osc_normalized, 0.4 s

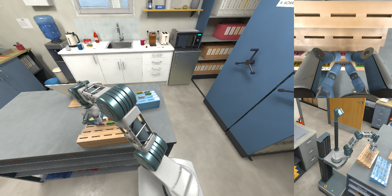R 422 451 126, 0 0 -100, 68 74 0, 21, tips 0 -20 157, 20 0 157, 0 20 157, -20 0 157. Base. Camera 21 157 704, 71 -6 -70, -9 -100 0

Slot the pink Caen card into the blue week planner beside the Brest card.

[-0.005, 0.005, -0.008, -0.001, -0.002, -0.013, 0.74, 0.000, 0.000, 0.000, 0.000, 0.000, 0.000, 0.000, 0.000, 0.000, 0.000, 0.000, 0.000, 0.000, 0.000, 0.000]
